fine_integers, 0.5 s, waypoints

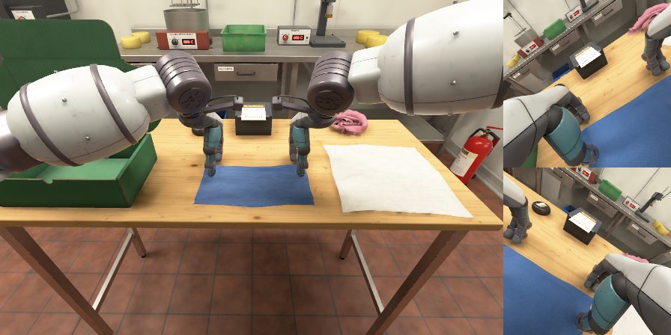R 790 -126 31, -14 1 -99, 99 -1 -14, 56, tips 21 20 153, 30 96 155, 6 96 154. L 791 101 31, -14 0 -99, -99 1 14, 57, tips 21 -19 154, 30 -97 155, 6 -96 155. Base. Head 0 37. Camera 262 0 414, 80 0 -60, 0 -100 0
79010,-12555,3082,-21570,-21322,1475,5648,2145,1953,15296,2972,9633,15486,573,9649,15408,79099,10107,3110,21393,-21559,-1556,5668,2133,-1933,15354,2999,-9651,15484,621,-9631,15477,0,0,0,-7,6497

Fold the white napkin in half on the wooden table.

79213,-12559,4896,-21662,-21418,1289,5619,2137,1968,15297,3001,9686,15462,569,9672,15414,79400,10108,4937,21483,-21653,-1371,5665,2091,-1863,15281,3004,-9643,15487,625,-9655,15482,0,2,0,-10,6495
